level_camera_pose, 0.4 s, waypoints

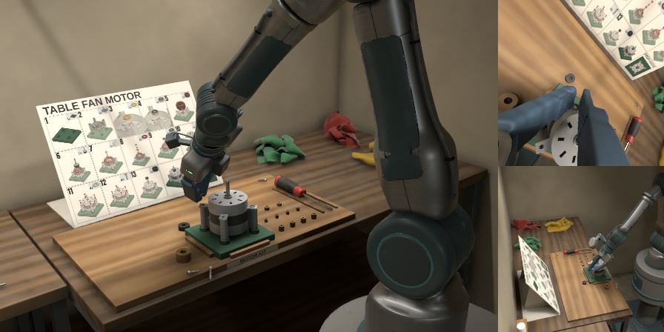R -118 459 1092, -22 84 50, 51 -34 79, 10. Base. Camera 579, -1 35 94, 100 2 0
R471615523478584550551466579010 B500500500

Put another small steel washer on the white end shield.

R470615523477584549550467580007
